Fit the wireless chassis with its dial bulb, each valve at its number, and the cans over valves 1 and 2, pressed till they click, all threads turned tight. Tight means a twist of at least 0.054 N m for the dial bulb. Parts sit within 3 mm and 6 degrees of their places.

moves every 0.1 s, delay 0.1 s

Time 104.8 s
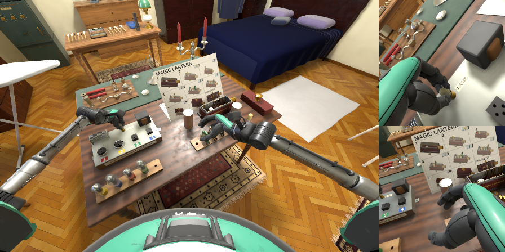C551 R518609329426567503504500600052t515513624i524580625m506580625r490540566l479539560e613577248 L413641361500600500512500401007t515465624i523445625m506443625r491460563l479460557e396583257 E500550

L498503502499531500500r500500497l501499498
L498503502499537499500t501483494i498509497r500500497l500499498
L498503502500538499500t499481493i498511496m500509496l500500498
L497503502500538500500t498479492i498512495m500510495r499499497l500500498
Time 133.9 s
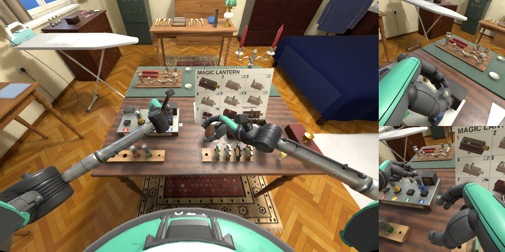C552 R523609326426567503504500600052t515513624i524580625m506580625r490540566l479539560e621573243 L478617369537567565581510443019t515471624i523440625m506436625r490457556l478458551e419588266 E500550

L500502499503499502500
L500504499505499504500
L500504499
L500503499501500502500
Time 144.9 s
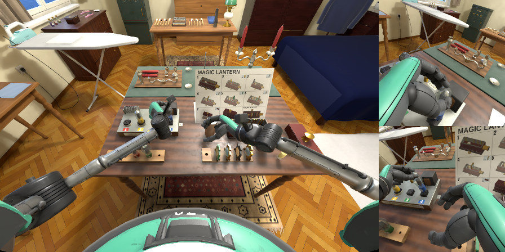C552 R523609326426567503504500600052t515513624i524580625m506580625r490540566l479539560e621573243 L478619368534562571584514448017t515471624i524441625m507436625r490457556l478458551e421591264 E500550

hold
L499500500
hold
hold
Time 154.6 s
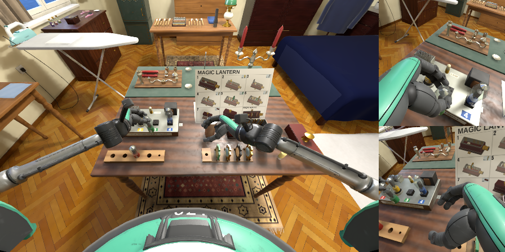C552 R523609327426567503504500600052t515513624i524580625m506580625r490540566l479539560e621573243 L458614351553571546566499425020t515470624i523437626m507434625r490459557l478458552e390570249 E500550

L503496540501507500500e513503524
L501509526500504500500
L500517512500502500500
L500517503
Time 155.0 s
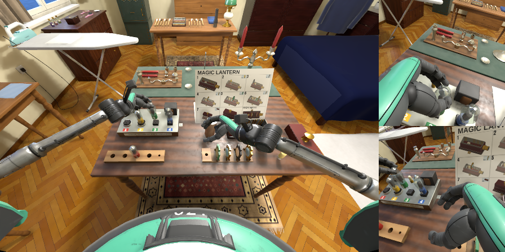C552 R523609326426567503504500600052t515513624i524580625m506580625r490540566l479539560e621573243 L459613368558571540558499418020t515470624i524437626m507434625r490458556l478458551e395571260 E500550

L500512499
hold
hold
hold
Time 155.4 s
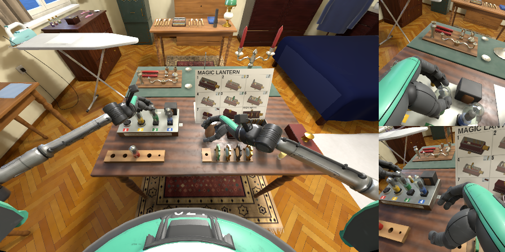C552 R523609327426567503504500600052t515513624i524580625m506580625r490540566l479539560e621573243 L459617369559570540557500418020t515470624i523437626m507434625r490458556l478458551e397573260 E500550

L499502500501498504500
L499503501502497507500
L500502501502498505500
hold
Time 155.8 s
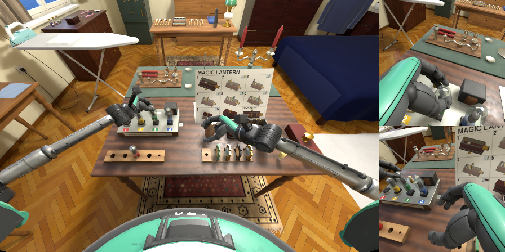C552 R523609327426567503504500600052t515513624i524580625m506580625r490540566l479539560e621573243 L459618369553573543559505419020t515470624i524437626m507434625r490458556l478458551e398575260 E500550

hold
hold
L500501499
L501503499499500500500
hold
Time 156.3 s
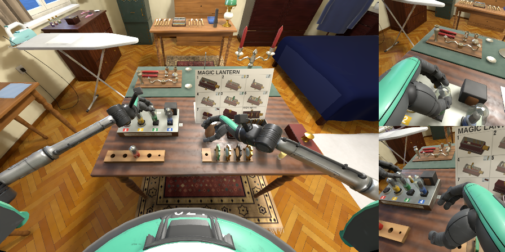C552 R523609327426567503504500600052t515513624i524580625m506580625r490540566l479539560e621573243 L459619369553573543559505420020t515470624i523437626m507434625r490458556l478458551e399575260 E500550

L500501500
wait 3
L500501500
L500503500
L501504500
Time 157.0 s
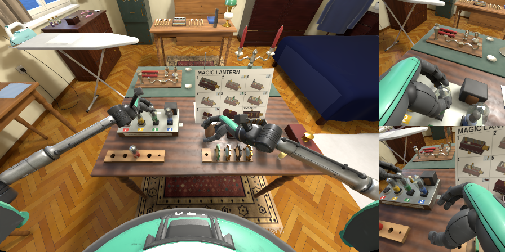C552 R523609327426567503504500600052t515513624i524580625m506580625r490540566l479539560e621573243 L459620369552574543559505419020t515470624i524437626m507434625r490458556l478458551e399575260 E500550

L501504500
L500504500
L500504500
L500504500
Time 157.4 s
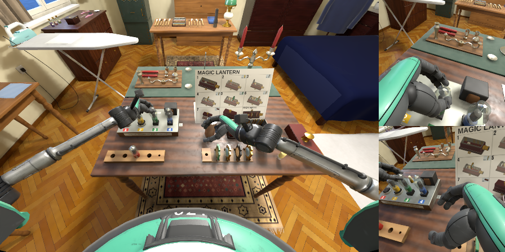C552 R523609327426567503504500600052t515513624i524580625m506580625r490540566l479539560e621573243 L459622369552574543559505419020t515470624i523437626m507434625r490458556l478458551e399576260 E500550

L500504500
hold
hold
L500502499t503477492i498513495m499513494r500499500
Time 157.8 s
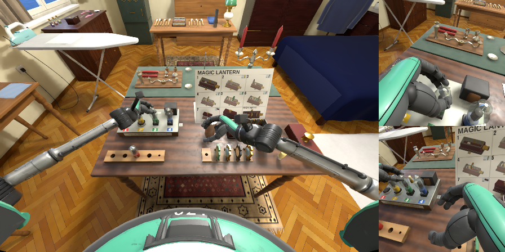C552 R523609327426567503504500600052t515513624i524580625m506580625r490540566l479539560e621573243 L459623369553573543559505419020t515470624i524437626m507434625r490458556l478458551e400577260 E500550

L500503500t504468487i498517493m499517492
L500506500t504467486i498518493m499518492
L500508499
L500510499
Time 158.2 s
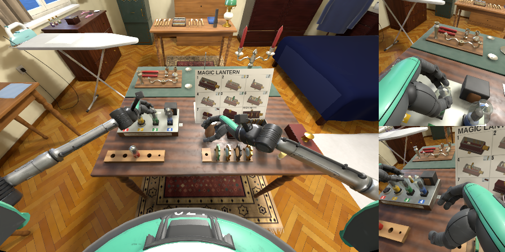C552 R523609327426567503504500600052t515513624i524580625m506580625r490540566l479539560e621573243 L459624369553573543559505419019t517470624i525438625m507434625r490457556l478458551e400577260 E500550

L500512499
L501514499
L501516499
Lt501466485i496517494m498517493
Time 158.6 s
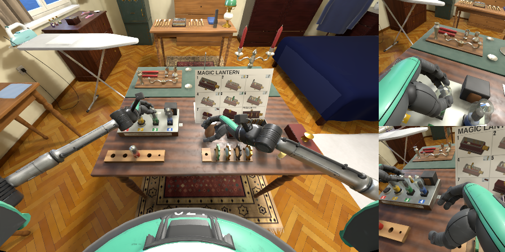C552 R523609327426567503504500600052t515513624i524580625m506580625r490540566l479539560e621573243 L458624370553573544559506419019t518470624i526438625m508434625r490457556l478458551e400578260 E500550

hold
hold
L501510500t500470487i496515494m498516494
L501506500t499478492i496511496m498512496
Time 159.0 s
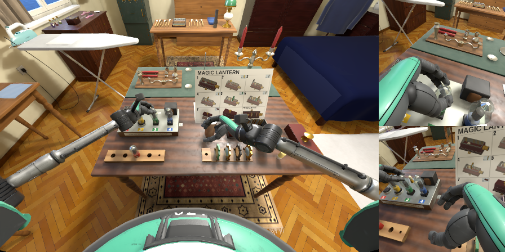C552 R523609327426567503504500600052t515513624i524580625m506580625r490540566l479539560e621573244 L458624370553573544559506419019t518469624i526437625m508433625r490457556l478458551e400578260 E500550

L501503500t499483495i497509497m498510497
L501501500t499487496i498507498m499508498
L500500500t499489497i499506498m499507498
L500499500t500491498i499505499m500506499
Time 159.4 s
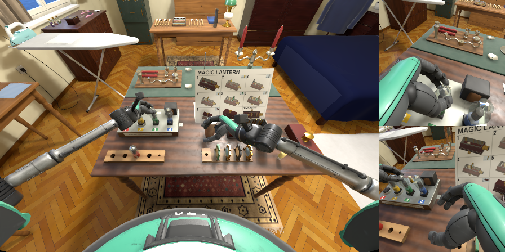C552 R523609327426567503504500600052t515513624i524580625m506580625r490540566l479539560e621573243 L459624369552573543559505419020t517470624i524436625m507433625r490457556l478458551e400578259 E500550

L500498500t500492498i499504499m499505499e498496503
L501497500t500493498m500504499
L501497500t500494499r500500501l501500501
Li499503499l501500502
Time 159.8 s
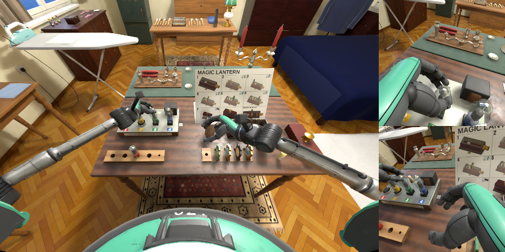C552 R523609326426567503504500600052t515513624i524580625m506580625r490540566l479539560e621573243 L459623369552574543559505420021t516471624i524436626m506433626r490457556l478458551e400576260 E500550

Lt501494499m500503499r500501502l501501502
Lt501494499
Lt501496499i500502499m500502499
L500498499t500499500i500501500m500501500r500500499l500499500
L500497499t500501500i500499500m500499500r500499499l500499499
L500497499t500502500m500499500
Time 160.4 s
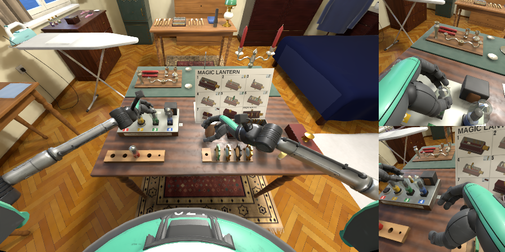C552 R523609326426567503504500600052t515513624i524580625m506580625r490540566l479539560e621573243 L459623369553574543559505419022t516471625i524436625m507433626r490458558l479459553e400576260 E500550

L500496500t500502500i500498500m500498500
L500495500t500503500i500497500m500498500
L500493500t500506500i500493500m500495500r500501501l500501501
L499490499t500511500i500489500m500490500r500502503
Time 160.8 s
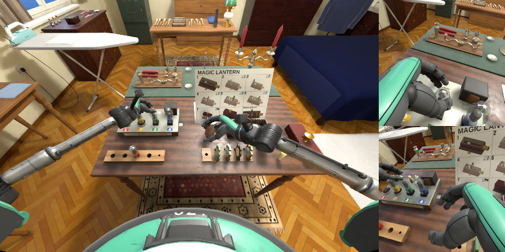C552 R523609327426567503504500600052t515513624i524580625m506580625r490540566l479539560e621573243 L459621369552574543559505419026t515474625i524434625m507431626r490457557l478458552e399576260 E500550

L498487496500499500500t500512500i500488500m500489500r500501503l501503503
L494486486500494500500m500493500l501501505
L490489473500488499500r500502504
L485498459500482498500l500500503e488500476
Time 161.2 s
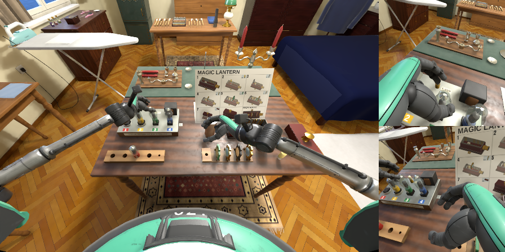C552 R523609326426567503504500600052t515513624i524580625m506580625r490540566l479539560e621573243 L458616366551574545562505422050t515485625i524421625m507420626r490459560l479461555e397574258 E500550

L482507450500477498500i500499500r500502503l500500502e489502472
L480511446501475498500r500500502l500500502e493504471
L480511446501474497500e495504473
L481511447501475497500r500499501e497504476
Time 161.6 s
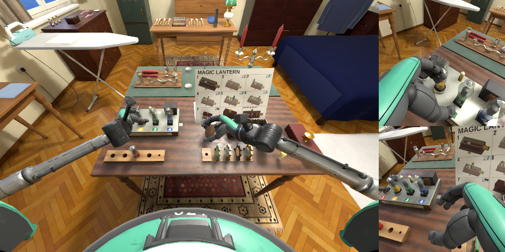C552 R523609326426567503504500600052t515513624i524580625m506580625r490540566l479539560e621573243 L450617347537572559583503444052t515487625i524420625m507419626r490461564l478461558e392575247 E500550

L482512449500476498500r500499501e499505479
L484513458500480499500
L489514469500485499500
L494516482500491499500
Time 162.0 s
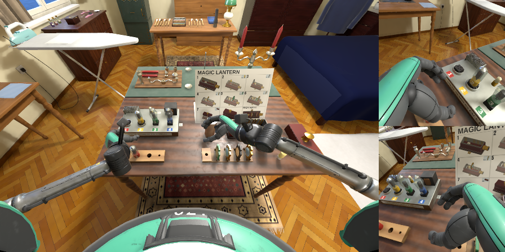C552 R523609327426567503504500600052t515513624i524580625m506580625r490540566l479539560e621573243 L441622327518570569597501475053t515487625i524420625m507419626r490460566l478461559e391576238 E500550

L498517493
L499512499
hold
hold
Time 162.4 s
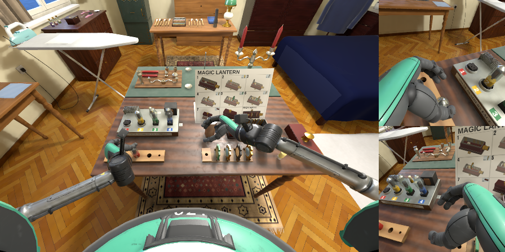C552 R523609327426567503504500600052t515513624i524580625m506580625r490540566l479539560e621573243 L440628322513570570598500482053t515487625i524420625m507419626r490460566l478461559e393579235 E500550

hold
L504511501499500501500t500498500i500501500m500502499
L506523502t500493499i500503500m500504499r500500499l500500499
L505526501t500499500i500501500m500501500r500500501l501500500
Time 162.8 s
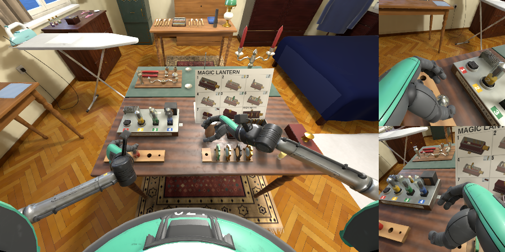C552 R523609327426567503504500600052t515513624i524580625m506580625r490540566l479539560e621573243 L441631323512571569598500482051t515486625i524420625m507420625r490460566l478461559e394580236 E500550

L502522500t500494499i500504499m500504499r500500499l501500499e506507501
L500518499t500502500i500501500m500499500r500500501l500500501e504504502
L499513500i500499500
L500507499i500498500
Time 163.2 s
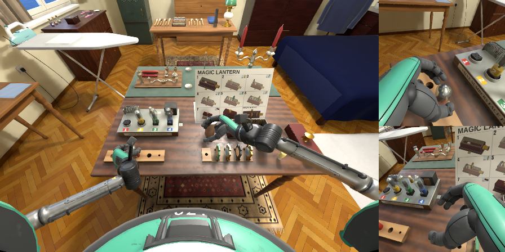C552 R523609326426567503504500600052t515513624i524580625m506580625r490540566l479539560e621573243 L441640323512571569598501482045t515483624i524423625m507423625r490460566l479461559e397584236 E500550

Li500499500
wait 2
Lt500497500i500503500m500503500
Lt500495500i500505500m500505500
hold
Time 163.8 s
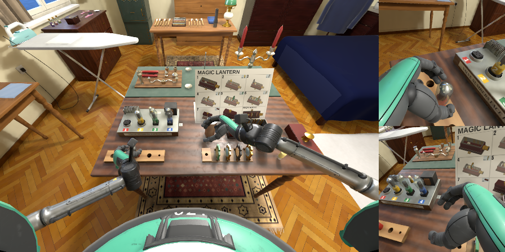C552 R523609326426567503504500600052t515513624i524580625m506580625r490540566l479539560e621573243 L441641323512571569598500482048t515484624i524422625m507422625r490460566l478461560e398584235 E500550

Lt500496500i500505500m500505500
L500500501t500496500i500505500m500505500
Lm500505500
Lt500496500i500504500m500505500
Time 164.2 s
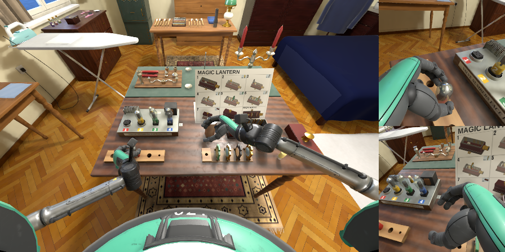C552 R523609327426567503504500600052t515513624i524580625m506580625r490540566l479539560e621573243 L441641323512571569598500482036t515479624i524428625m507428625r490460566l478461560e398584236 E500550

Lt500496500i500504500m500505500
Lt500496500i500504500m500505500
Lt499501500i500505500m500499500
Li500505500
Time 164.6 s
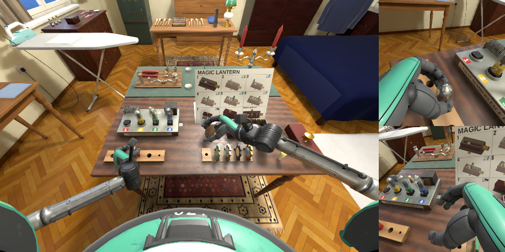C552 R523609326426567503504500600052t515513624i524580625m506580625r490540566l479539560e621573243 L441641323512571569598500482028t516476625i524433625m507433626r490460566l478461560e398584236 E500550

Li500502500
Lt500492498m499504499r500500499l501500499
Lt501486497i499502499m499507498r500500497l501500497
L500499500t501489498m500506499
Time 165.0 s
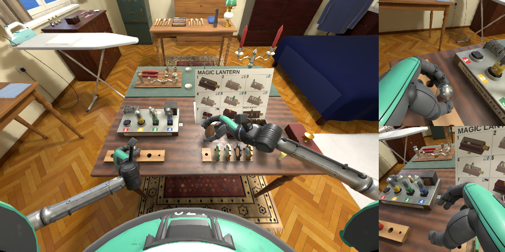C552 R523609326426567503504500600052t515513624i524580625m506580625r490540566l479539560e621573243 L441641323512571569598500482028t515477624i524436626m506432625r490460566l479461560e398584236 E500550

L500494500i499504499r500500497
L500489500t501491498i499505498m500506498r500500497l500500498
L499484500t501490498r500500497l501500498
L498479503r500500497l501500498
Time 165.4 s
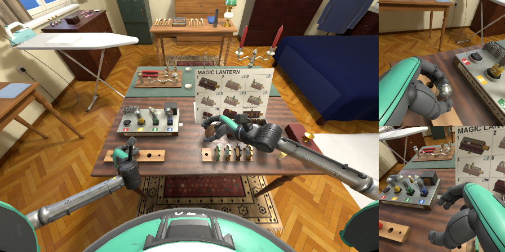C552 R523609326426567503504500600052t515513624i524580625m506580625r490540566l479539560e621573243 L441639323512571569598500482025t515475624i524435625m507433625r490460562l479460557e397584236 E500550

L492475514500503500500t501488498m500507498r500500497l500499498
L485473528500507500500t501486497i499506499l500500498
L479476541500511500500r500499497l500500498e481473513
L474481549500514500500l500499498
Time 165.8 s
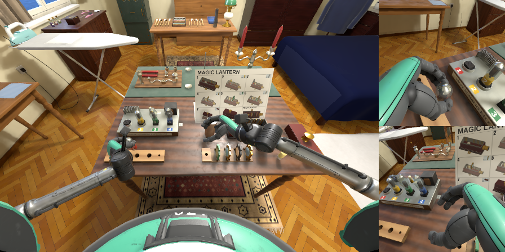C552 R523609327426567503504500600052t515513624i524580625m506580625r490540566l479539560e621573243 L438629329516571569597500478025t515475624i523435625m506433625r490460559l479460554e393579238 E500550

L472483552500514500500m499508497
L472483553500514500500r499499499l500499499
L473483553500514500500
L473486550500514500500
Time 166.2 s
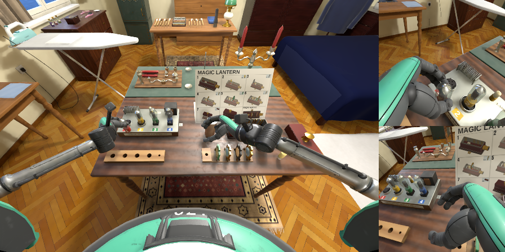C552 R523609326426567503504500600052t515513624i524580625m506580625r490540566l479539560e621573243 L427622351529571564591500459025t515474624i523436625m506434625r490459557l479459552e388569243 E500550

L479496539501511500500r500498499l500499499e501494515
L486508527501507500500
L493516514500504500500
L497518504
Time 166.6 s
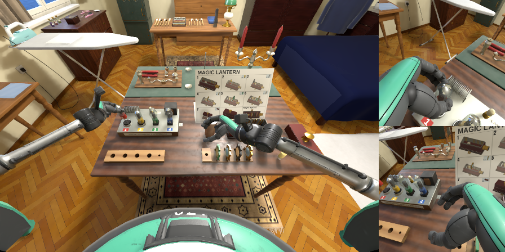C552 R523609326426567503504500600052t515513624i524580625m506580625r490540566l479539560e621573243 L419620368539571559583500445025t515474624i523436625m506434625r490457556l478458551e388567250 E500550

L500512499
hold
hold
hold
